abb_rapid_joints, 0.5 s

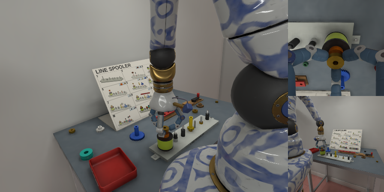R joints -13 18 -49 143 30 27 -99, 292 -154 881, 1 -2 -100, 81 59 0, 26, tips 0 -22 132, 18 10 133, -17 10 132. Torso joints 530. Base. Camera 131 288 1185, 43 -83 -35, -90 -43 -8
MoveAbsJ [-13.0,18.0,-49.4,143.4,30.2,26.5,-98.5], vmax, fine, tool0;
g_MoveTo 26.0;
Set_thumb [0.0,-22.3,131.7];
Set_index [18.3,10.1,132.7];
Set_middle [-17.0,10.1,132.1];
Set_torso [530.1];
Set_base [0.0,0.0,0.0];

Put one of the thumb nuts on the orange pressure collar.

MoveAbsJ [-17.3,21.6,-56.0,142.8,38.9,30.2,-79.7], vmax, fine, tool0;
g_MoveTo 7.8;
Set_thumb [0.0,-16.0,129.7];
Set_index [10.2,6.2,128.6];
Set_middle [-9.9,6.0,129.0];
Set_base [-0.1,0.0,0.0];
